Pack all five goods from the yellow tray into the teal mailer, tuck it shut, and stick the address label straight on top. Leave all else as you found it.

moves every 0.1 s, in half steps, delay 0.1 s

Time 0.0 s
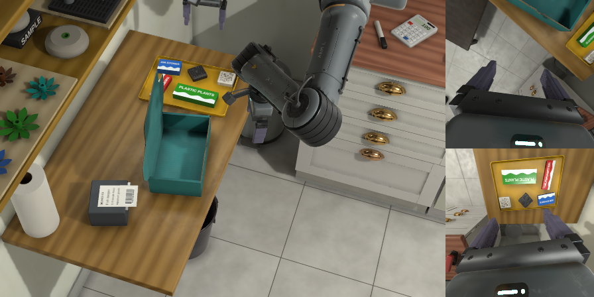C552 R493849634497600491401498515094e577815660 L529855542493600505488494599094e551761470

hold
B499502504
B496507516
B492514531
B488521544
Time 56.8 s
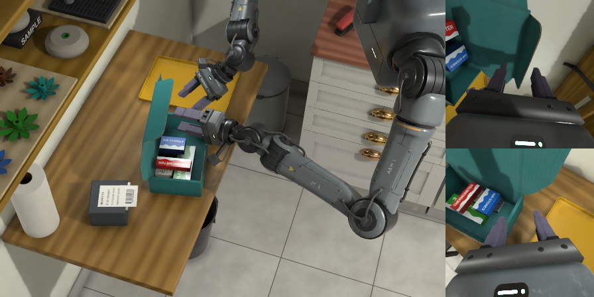C552 R479885586428564475455484588057e532798674 L478851542409517539481402498051e596843464

R497476503500500500500 L503518456521492471500
R498474507 L492518456522492473500
R504478511497500499500 L495520457522490473500
R509484518497498497500 L497522456524490472500
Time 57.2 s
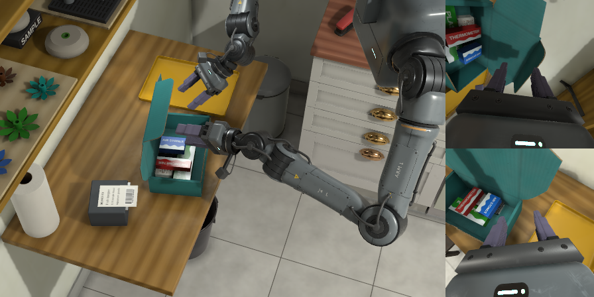C552 R479879587428564474455484588057e532796676 L480855532412530537461410481051e600839457

R506486523497498497500 L497522456524490472500
R506488523495498498500 L494520455524490472500
R506490523495498498500 L495520457524490472500
R501490525495498498500 L494520460524490472500
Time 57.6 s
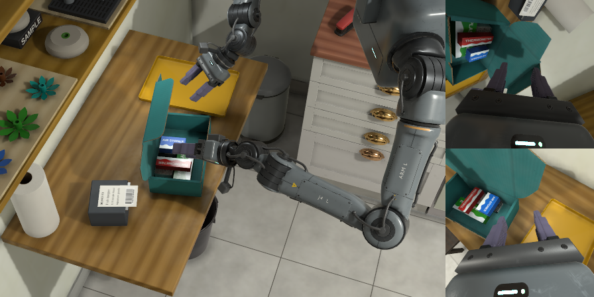C552 R481876593430565471453489588057e537792684 L479860521418543537444428459051e600836453

R491490522494498496500 L490520461521490471500
R483494517492498496500 L484520468521490471500
R476496511492498496500 L479522472524490472500
R477496506494496496500 L475524477524490472500
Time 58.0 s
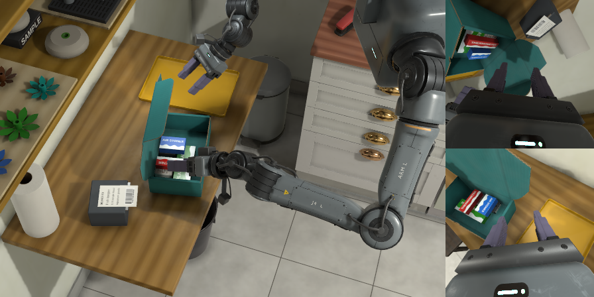C552 R479875597432565467452494587057e540790687 L476864514424553539435447445051e597834452

R475498503 L468522482524490472500
R477500502497498499500 L465522485524490472500
R482500498495498498500 L465522487521490471500
R485502499 L467522485521490471500
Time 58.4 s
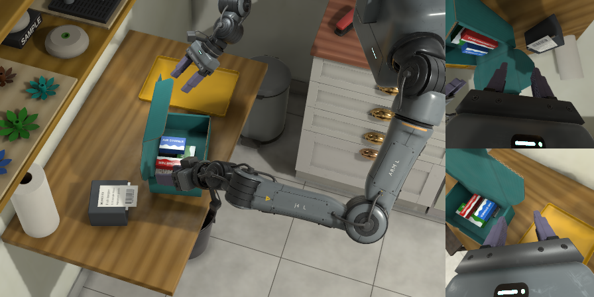C552 R473874597434565463450498586057e540789687 L468870510435561545431477431051e585833457

R487500498 L467522485522490473500
R490500497499500498500 L472518489518492479500
R493500498497500499500 L480512492513494484500
R496500499 L490506495507498491500
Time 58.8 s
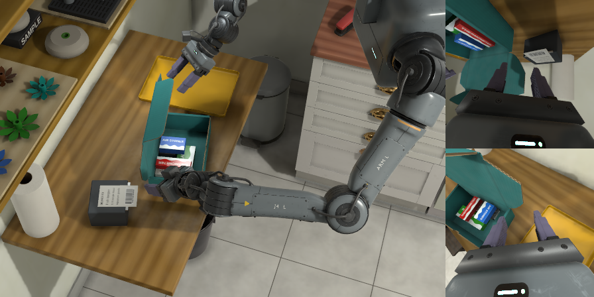C552 R471874597435566462449499586057e539789687 L463874507442565549433497426051e577831460

L497502499
hold
hold
R500500500500500500494
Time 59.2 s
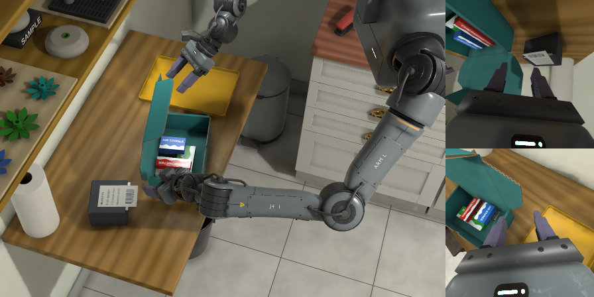C552 R471874597435565462449500586057e539789687 L462874507444565551433500425051e575830462

hold
hold
hold
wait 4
R476500481502496499500 L480500522500502500500
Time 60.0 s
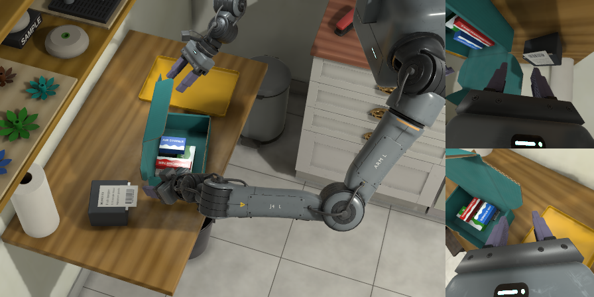C552 R471874597435565462449500586051e539789687 L462874507444565550433500425051e575830461

R455500463502494499500 L463500545499504498500
R448498457e462498454 L455496553498504501500
R460500461 L468500548498500501500
R484500474499512503500 L489502529501488502500
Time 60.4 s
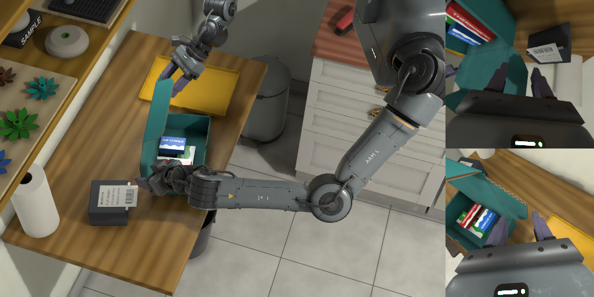C552 R461874589436566460447499585051e532789677 L454874516445566551432500427051e566828469

R501500491496526506500 L502502512505476507500
R510500492495532508500 L511502507507468508500
R510502492497534510500 L511502507507466508500
R510502492497534510500 L511502507505466509500
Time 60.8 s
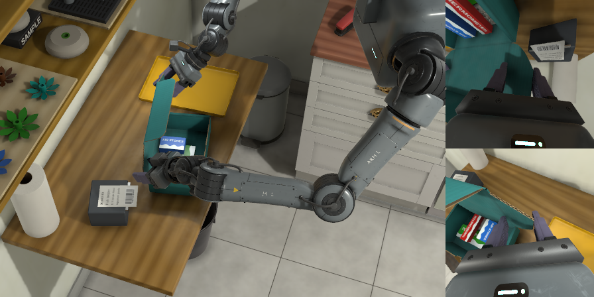C552 R461874587426561473465499594052e530794674 L454874518433561541448500415052e576836470

R513502489496534508500 L514502508505466509500
R522502479498534507500 L523502517503466508500
R531502467499530504500 L536502527501470504500
R531502457499520503500 L540502541503480501500
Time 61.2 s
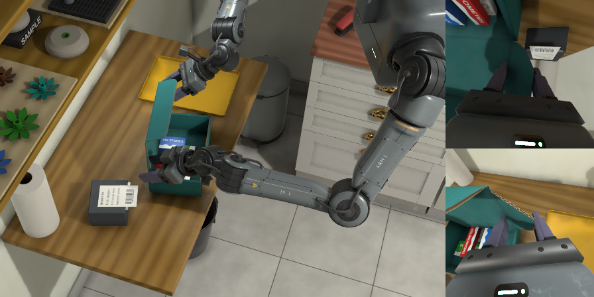C552 R465874585418556493491499600051e529802665 L458873519420556523472499404052e586844473

R522500462498512501500 L531502538502490499500
R502500495500496500500 L503500508500504500500e498496494
R483500530500482500500 L477500477500518500500
R474500539501472496500 L467500469499528498500
